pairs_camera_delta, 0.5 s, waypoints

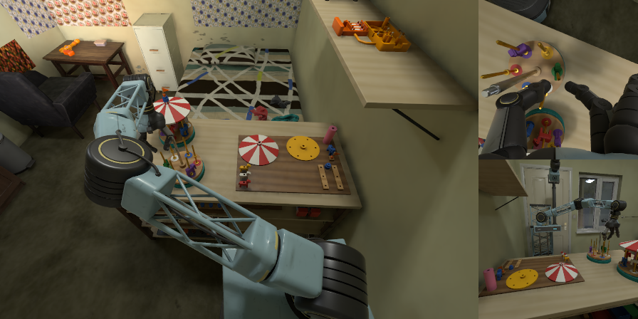R -360 -55 931, 4 78 62, -97 19 -17, 26, tips 0 -26 176, 30 125 157, 0 23 178, -30 123 159. Camera 897, 0 -61 -79

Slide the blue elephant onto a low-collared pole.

position x=+30 y=-75 z=-81 rotation rx=-0.2 ry=+0.1 rz=-0.1 grip=-10 thumb thumb_x=+0 thumb_y=+3 thumb_z=+0 index index_x=+0 index_y=+1 index_z=+0 middle middle_x=+0 middle_y=-1 middle_z=-1 ring ring_x=+0 ring_y=+3 ring_z=-2
